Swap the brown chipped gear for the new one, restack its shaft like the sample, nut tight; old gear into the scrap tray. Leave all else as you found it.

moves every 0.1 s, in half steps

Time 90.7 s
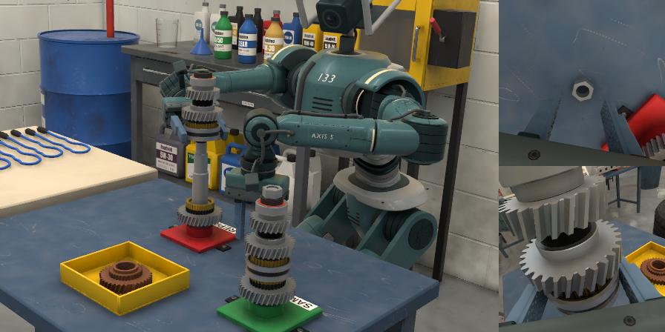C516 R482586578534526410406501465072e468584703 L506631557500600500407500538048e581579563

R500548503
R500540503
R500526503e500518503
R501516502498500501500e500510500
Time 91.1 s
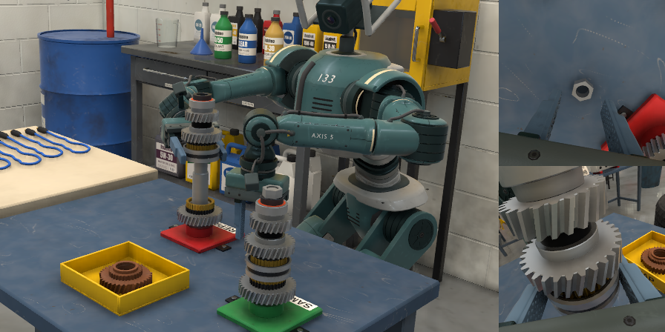C516 R482597578534526410406501465072e468591703 L506631557500600499407500538048e582579563

R500504503e498502501
hold
hold
hold
hold
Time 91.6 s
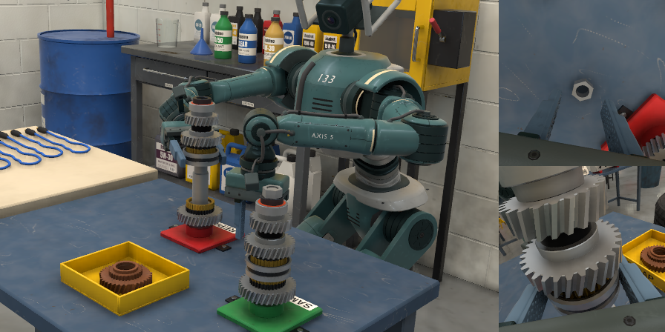C516 R481598578534526410406500465072e468591703 L506631557500600499407500538048e582579563

hold
hold
L500496503
R500490503
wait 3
R501494504 L501508502500502500500
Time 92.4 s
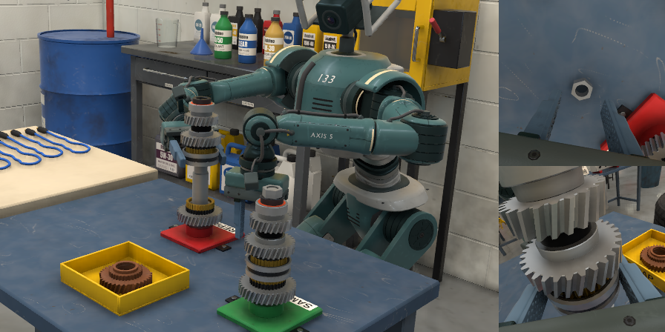C516 R481598578534526409406500465072e468591703 L506630557500600499407500538048e581579563

R501498504 L501520502
R501504502 L501534502502500499500
R501508502 L501542502
R501510502 L501538502
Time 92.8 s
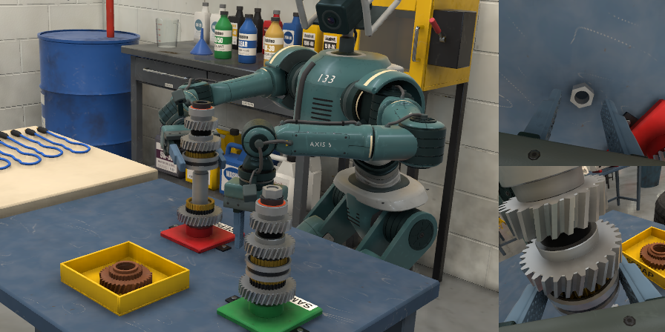C516 R481601578534526409406500465072e468593703 L506637557500600500408500538048e581581563

R501510504 L501528502
R502508503 L501514502
R501506502
R501510502
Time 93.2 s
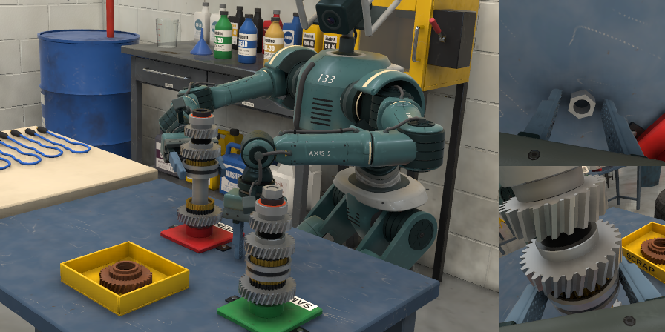C516 R481605578534526409406500465072e469596703 L506641557500600500408500538048e581582563

R501514502
R500524503
R501522502
R501524504
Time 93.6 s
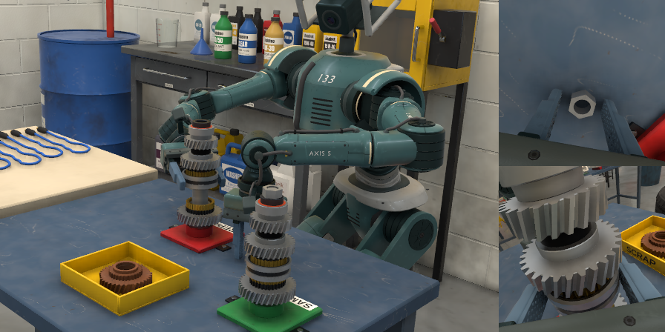C516 R481611578534526409406500465072e469600703 L506641557500600500408500538048e581582563

R501524502
R501522502
R502518503
R501510504
